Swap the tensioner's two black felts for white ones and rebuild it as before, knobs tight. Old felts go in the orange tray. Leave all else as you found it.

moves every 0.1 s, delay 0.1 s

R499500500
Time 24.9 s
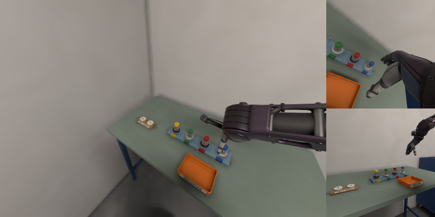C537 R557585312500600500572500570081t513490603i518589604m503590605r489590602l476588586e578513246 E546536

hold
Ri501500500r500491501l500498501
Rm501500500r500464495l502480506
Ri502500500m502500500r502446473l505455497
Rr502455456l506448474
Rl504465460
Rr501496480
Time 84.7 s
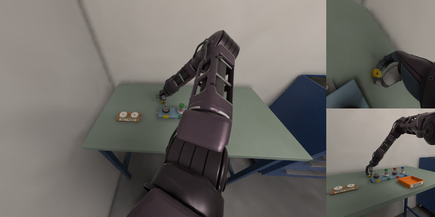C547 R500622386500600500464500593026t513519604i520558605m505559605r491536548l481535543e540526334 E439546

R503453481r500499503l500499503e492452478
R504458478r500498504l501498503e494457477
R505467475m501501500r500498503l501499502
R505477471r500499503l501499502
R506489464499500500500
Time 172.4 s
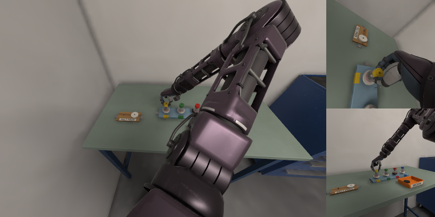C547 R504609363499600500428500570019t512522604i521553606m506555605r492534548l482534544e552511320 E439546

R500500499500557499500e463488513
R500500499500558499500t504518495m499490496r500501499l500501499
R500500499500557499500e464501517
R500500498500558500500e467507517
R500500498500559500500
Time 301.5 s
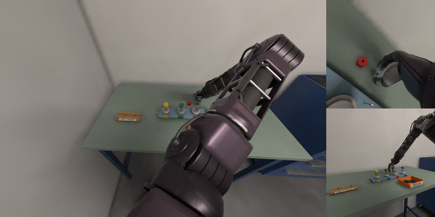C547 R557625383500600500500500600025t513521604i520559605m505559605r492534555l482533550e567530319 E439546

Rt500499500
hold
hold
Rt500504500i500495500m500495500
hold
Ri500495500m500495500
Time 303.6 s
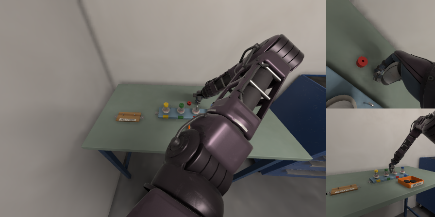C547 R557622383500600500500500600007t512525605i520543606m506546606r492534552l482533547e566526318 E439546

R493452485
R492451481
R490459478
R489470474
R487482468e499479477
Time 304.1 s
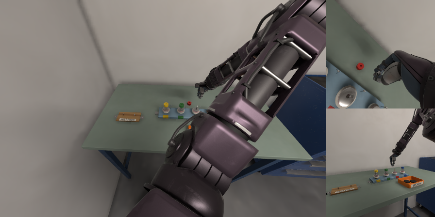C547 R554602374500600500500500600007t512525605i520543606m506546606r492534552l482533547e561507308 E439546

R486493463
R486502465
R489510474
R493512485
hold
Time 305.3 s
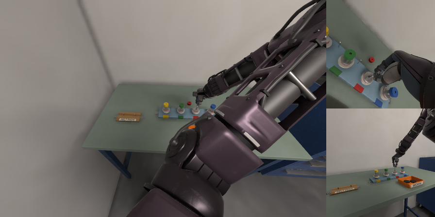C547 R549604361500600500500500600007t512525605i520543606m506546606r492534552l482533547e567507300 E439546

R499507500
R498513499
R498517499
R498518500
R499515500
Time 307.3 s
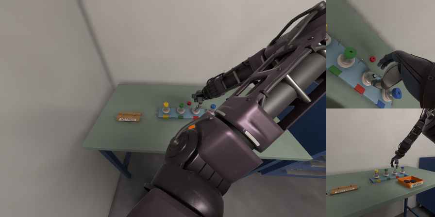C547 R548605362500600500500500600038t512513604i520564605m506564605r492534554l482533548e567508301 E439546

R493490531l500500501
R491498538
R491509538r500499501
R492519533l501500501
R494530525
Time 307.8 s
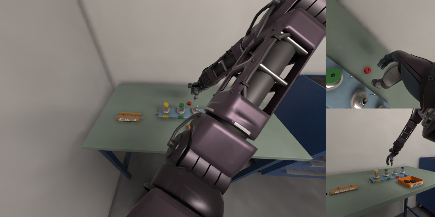C547 R546606378500600499500501600037t512514604i520564605m506564605r492534556l482533550e558510314 E439546

R496536518
R497534512
R497527508e503527514
R498515504e500515509
hold
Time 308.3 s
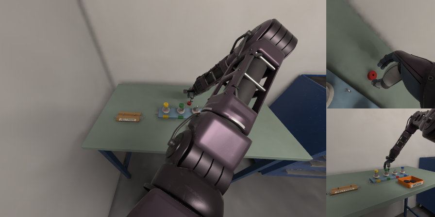C547 R544620384500600500500500600037t512514604i520564605m506564605r492533556l483533550e559523322 E439546

hold
hold
R500507500
R500515500
R500519500
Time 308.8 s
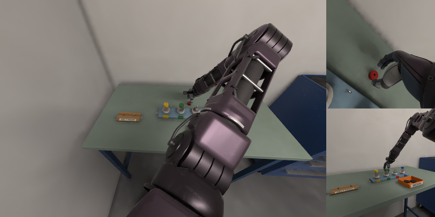C547 R545623384500600500500500600037t512514604i520564605m506564605r492533556l483533550e560526323 E439546

R500517500
R500510500
hold
hold
hold
Rt500505500i500496500m500495500
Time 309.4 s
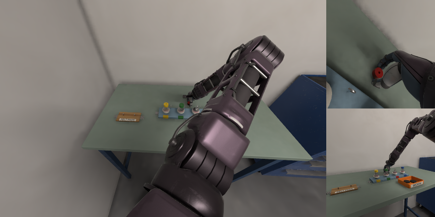C547 R545627385500600500500500600037t512514604i520564605m506564605r492533556l483533550e561530324 E439546

hold
Rt500505500i500496500
Rt500504500i500496500m500495500
Rt500504500i500496500m500495500
Rt500504500m500495500
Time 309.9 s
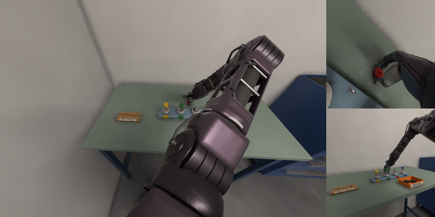C547 R545627385500600500500500600024t512520605i520558605m506557605r492533556l483533550e561530324 E439546

Rt500499500i500496500m499500500
Rt500499500i500496500
hold
Rt501507499i500501500m500497499
Rt501512497i500499499m500495498r500500498l500500498
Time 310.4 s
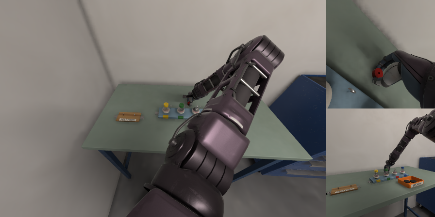C547 R545627385500600500500500600024t512519605i520555605m505556605r492533556l483533550e561530324 E439546

Rm500495499r500500497
Rt501509498i499496499
Rt501510498i499495499m500494498r500500497l500500498
R499495499t501511497i499494498m500492497
R499488499r500500498l501500498
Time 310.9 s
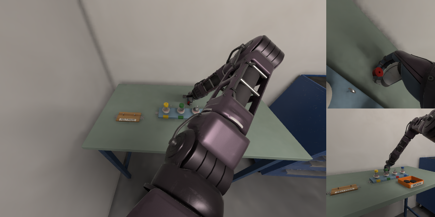C547 R545627385500600500500500600021t513522604i520556605m505556605r492533552l482533547e561530324 E439546

R499475496500498500500t500512497i499494499r500500498l501500498
R500461490500495500500r500500498
R502453484500492500500
R503452480500491500500t500513497r500501498l500500498
R503459477500491500500t501515496i499494498m500492497
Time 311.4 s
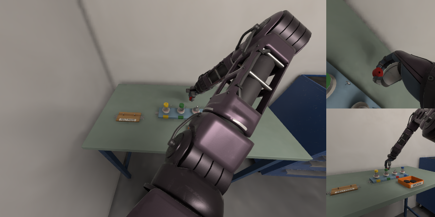C547 R546610380500600500492500600021t513522604i520555605m505555605r492533550l483533545e560514315 E439546

R503469473500492500500t501517495i499493498m500491497
R504482467500492500500i499492498r499501499l500501499
R506493461500492500500t501515496i499494498m500492497
R506503462499492500500t500513497m500493498
R504510472499494500500t500515496m500492497r500501499l500501500
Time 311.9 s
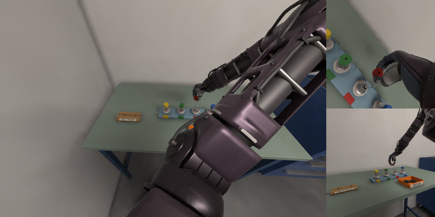C547 R548602364500600501479499598020t513522604i519555605m505555605r491535548l482534543e567507300 E439546

R501512484499496500500t501517495i499493498
Rt501512497i500495499m499493498r500501499
R498503498r500501499
hold
Rm500493497
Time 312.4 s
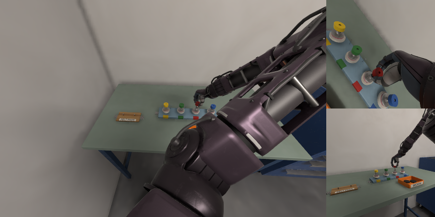C547 R549605360500600500475500597020t513522604i520555605m505555606r492536547l482535543e570510298 E439546

hold
R499501500
R500503500
R500504499
R499505499
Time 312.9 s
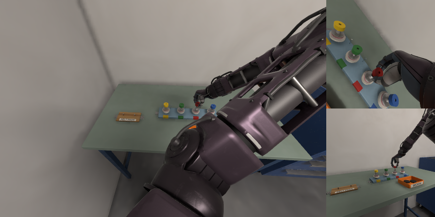C547 R549606360500600500475500597020t513522604i520555605m505555605r492536547l482535543e571511298 E439546

R498506499
R498506500
R499504500
hold
Rt500513496
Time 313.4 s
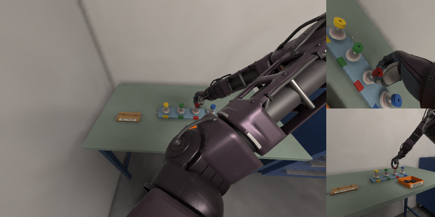C547 R549608360500600500475500597020t513522604i520555605m505555605r492536547l482535543e572513299 E439546

Rt500512497
hold
R499500499500506500500
R499500499500517500500
R499500499500532500500e491497510
R499500500500547500500
R499500500500556500500
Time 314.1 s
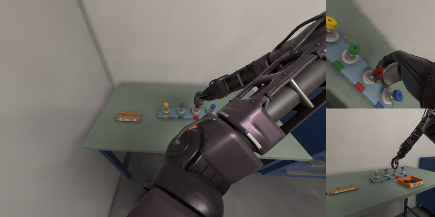C547 R549608360500600500503500600020t512522604i520555605m505555605r492536547l482535543e569512302 E439546

R499500499500561500500t501514496m500492497
R499500499500561500500t502516495i499494498
R499500499500561500500t502518495m500491496
R500500498499560500500m500490496e478511532
R500500498499561500500e465502533
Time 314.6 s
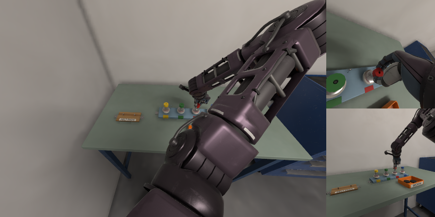C547 R549608360499600501585500553020t512522604i520555605m505555605r492536547l482535543e562516315 E439546

R499500498499561499500e456496532
R499500498499561499500e454496528
R499500498500561500500e456499525
R499500498500561501500e459503522
R499500498500560501500e464508520
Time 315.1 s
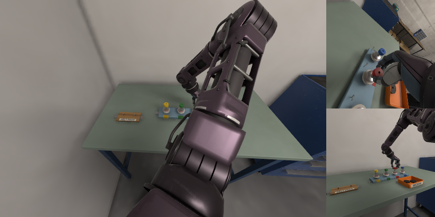C547 R550608360500600500590499456020t512522604i520555605m506555605r492536547l482535543e542515328 E439546

R499500498500561501500e473513517
R499500499500549500500
R499500499500527500500
hold
hold
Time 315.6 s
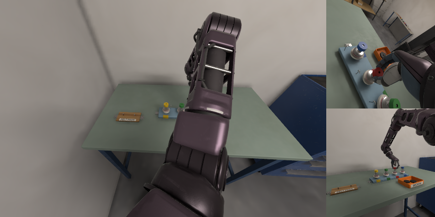C547 R549608360500600500537499407020t512522604i520555605m506555605r492536547l482535543e535519333 E439546

hold
R499500499500497500500t501509498i499497499m499495498
R499500499501493500500t499500500i500499500m500499500
R499500499501484500500t500498500i500502500m500502500
R499500499500473500500t500496500i500504500m501504500
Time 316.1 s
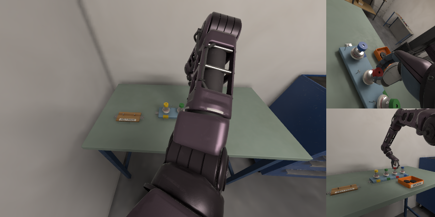C547 R549608360500600500545500411023t513520605i521555605m506556605r492536547l482535543e535518332 E439546

R499500499500458500500i500504500m500504500e486485495
R499499499500446500500m500503500
R499498499500439499500t500499500m500502500r500499502l500500501
R499498500500437499500i500501500m500502500r500499503l501498503
R500499500501438499500i500501500r500497504l500498504
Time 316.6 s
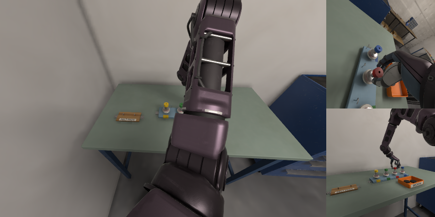C547 R550608360500600500597500475030t513518605i521559605m506560605r492535548l482534544e527508328 E439546

R500499501501440500500r500499505l500499502
R499499499500444500500i499501501l500500501e497486489
R498499498499449500500r500500503l500500501e535491485
R499499499499449500500e570497477
R500500500501445500500r500500502l500500501e582505470
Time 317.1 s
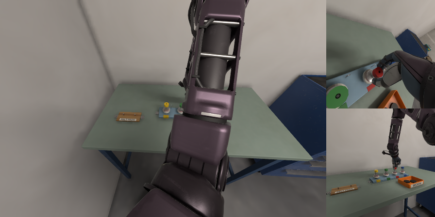C547 R550608360500600499579501561031t513517605i520561606m506561605r492534554l482533547e535502321 E439546

R500500501501439500500l500500501
R498499501501437500500l500500501
R497498501501436500500l500500501
R498499500501438500500l501500502
R499500499501438500500
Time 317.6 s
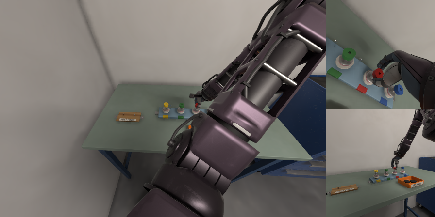C547 R548608361499600500490500599031t513517605i520561606m506561605r492534555l482533549e565508304 E439546

R500500499501437499500
R499500499500437499500
R498500499500437499500
R498499500500437500500
R498499500500437500500e502541525
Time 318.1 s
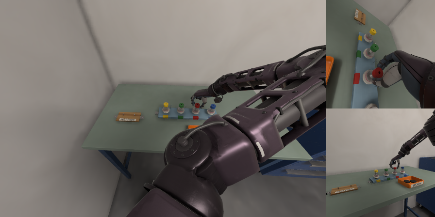C547 R549608361500600501409500542031t513517605i520561606m506561605r492534555l483533550e581529298 E439546

R497499499499437500500
R497499499499437499500
R497499499499446500500e475509540
R497499499500467500500
hold
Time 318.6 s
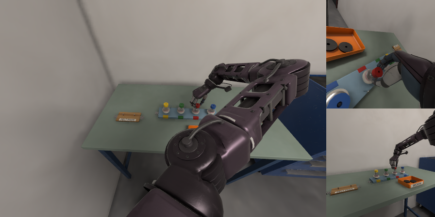C547 R549608360499600500410500456031t513517605i520561606m506561605r492534555l483533550e575538313 E439546

hold
hold
hold
hold
hold
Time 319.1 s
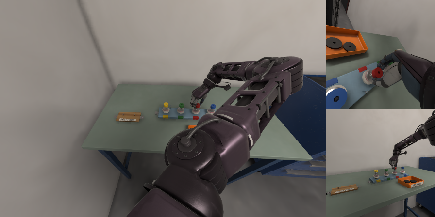C547 R549608360500600500411500454031t513517605i520561606m506561605r492534555l483533550e574538314 E439546

R497500500
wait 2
R499499499
R499499499
Rt500504500i500495500m499497501
Rt500506500i500493500m499495501
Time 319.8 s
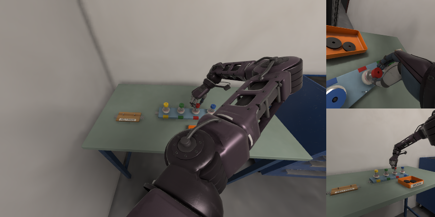C547 R548608361500600500411500454030t513518605i520560606m506561605r492534555l483533550e574538314 E439546

Rm500495500
Rt500500499i500493499m500494499
Ri500498499m500494499
Rm500495500
Rt500501500m500495500
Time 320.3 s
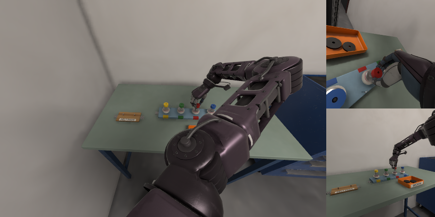C547 R548608361500600500411500454024t513517604i520555605m505553606r492534555l483533550e574538314 E439546

Rt500507499i499495499m500499499
Rt501513498i499492499m500497498r500500498l500500498
Rt501514497i499492498m500496497
Rt501514497i499491498m500494498r500500497
R499500499500509500500l500500498e499492499
R499500499500521500500t501514497m499494498r500500498
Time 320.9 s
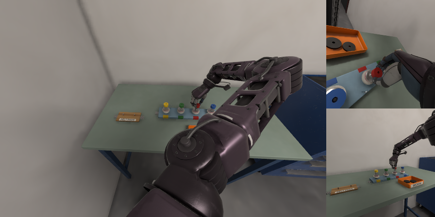C547 R548608361499600500410500457021t513519604i520554606m506552605r492534553l482533548e574537314 E439546

R499499499500537500500r500500498l501500498
R499499499500548500500t502515496m499493497r500500498l501501498
R500500499500556500500r500500498
R499500499500558500500t504517496i498491497r500500498l500500498
R499499499500558500500t504518496i498490497m500492497r500500498l500500498
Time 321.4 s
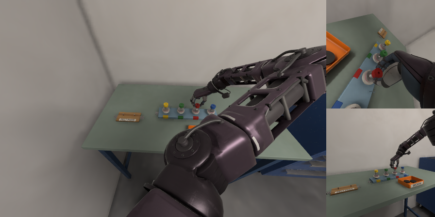C547 R548609361500600500405500531020t511520604i520553606m504552605r492534550l483534545e578527302 E439546

R499499499500558500500t505519495
R499499499500559500500r500501498l500501499
R498500498500559500500m500492496
R498500498500558501500
R498500498500557501500
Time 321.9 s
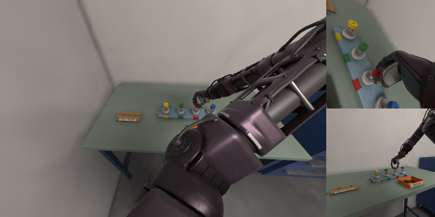C547 R549609361500600500472500596020t511520604i520553606m504553605r492535547l482535543e571512300 E439546

R497500498500558500500t506518495i498489496r499501500l500501500e466483528
R497500498499558500500
R497500498499559500500
R496500498500558500500
R496500499500557500500
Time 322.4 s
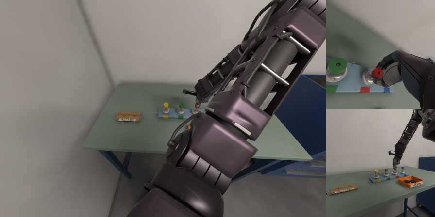C547 R549609360500600500562500578020t512520604i520554606m504553605r491535547l482535543e556507313 E439546

R496500499500558500500
R496500499500558501500e482514524
R496500500500559501500e483516523
R496500500500559501500e476512523
R496500500499558501500e468508523
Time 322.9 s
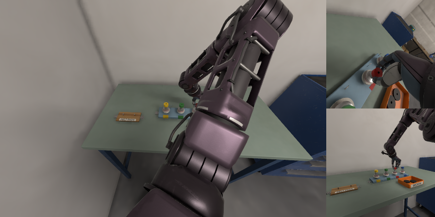C547 R550608360501600500600499494020t513520604i520554606m504552605r491535548l482536543e547513324 E439546

R497500500500558501500e461506522
R497500501500558501500e462509521
R497500501501559501500e474515518
R498500501501557501500t502518495r500501499
R499500501501541501500
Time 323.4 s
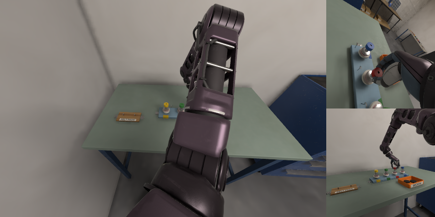C547 R549609360500600500553500415020t513520604i520554606m504552605r491536547l482536543e534517332 E439546

R499500501
R499500501500505500500
hold
hold
R499500501501497501500t502510498i499492498m500495498
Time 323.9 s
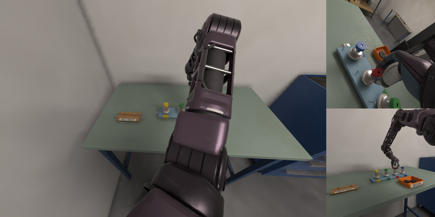C547 R549609360500600499536499407020t513521604i520554606m504553605r491536547l482536543e535519333 E439546

R499500501501492501500t500502500i500499500m500499500
R499500501501483500500t500498500i500502500m500502500
R499500501501472500500t500496500i500504500m500504500
R499500500500457500500t500495500i499507500m500506500r500499501l500499501
R499499500500446500500t500497500i499507499m501507500e484478491
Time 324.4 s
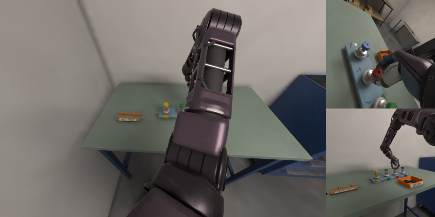C547 R549609360500600500566500424028t513517604i520559606m504557605r491536547l482535543e533516331 E439546

R499499499500439499500t499500500i500503499m501505500r500498505l500499503
R499499499501437499500t500502500m501502500r500499503l501498505
R499499499501438500500r500501504
R500499500500440500500i500499500r500500504l500500502
R500499499499444500500r500499504l500500502e500486489
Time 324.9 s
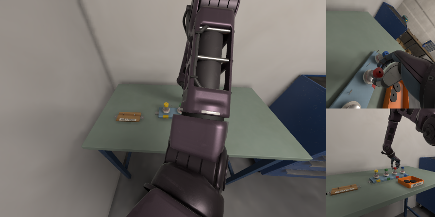C547 R550608361500600501599500515031t513518604i520562605m505561605r492535552l482533548e524504326 E439546

R499499498499447500500e537491484
R499499499500447500500e573498475
R500500500501443500500e584505468
R499500501501439500500
R498499501501437500500
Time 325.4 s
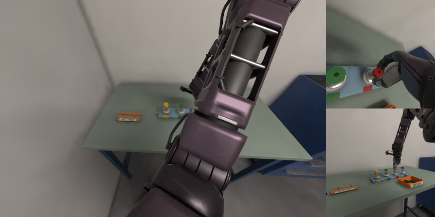C547 R549609360499600499549501587031t513518604i520561605m505561605r492533555l482533550e550504314 E439546

R497498500501436500500
R498499499501437500500
R500500499501437500500
R501500499501438499500
R500500499500437499500
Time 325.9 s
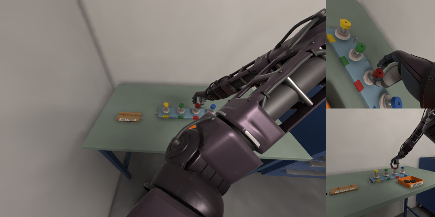C547 R549609360500600500449500586031t513518604i520561605m505561605r492533555l482533550e575516298 E439546

R498499499500437499500
R497499500500437500500e513548514
R497499500500437500500
R498499499499437500500
R497499499499437499500
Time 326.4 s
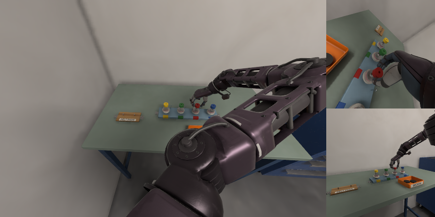C547 R549609361500600501400500500031t513518604i520561605m505561605r492533555l482533550e580536304 E439546

R497499499499448500500e475507539
R497499499499468500500
hold
hold
hold
